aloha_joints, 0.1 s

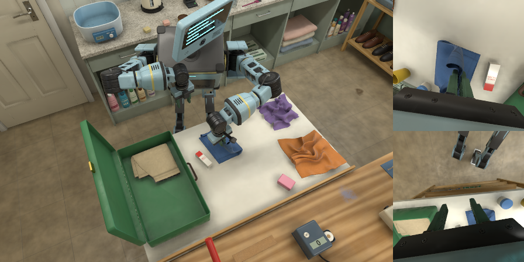R joints 148 22 -87 127 -64 85 73, 312 -43 173, 0 0 -100, -53 85 0, 52. L joints 143 25 -109 90 -70 93 93, 527 153 112, -12 18 -98, 53 -82 -21, 6. Torso joints 320. Base. Camera 1261 57 1240, -58 -2 -81, 0 100 -3
[2.504, 0.434, -1.898, 1.566, -1.228, 1.626, 1.629, 0.05, 2.586, 0.376, -1.517, 2.221, -1.112, 1.491, 1.280, 0.47, 0.320, 0.000, 0.000, 0.000]

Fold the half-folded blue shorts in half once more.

[2.469, 0.361, -1.907, 1.482, -1.231, 1.638, 1.617, 0.04, 2.585, 0.377, -1.517, 2.221, -1.112, 1.491, 1.280, 0.47, 0.320, 0.000, 0.000, 0.000]
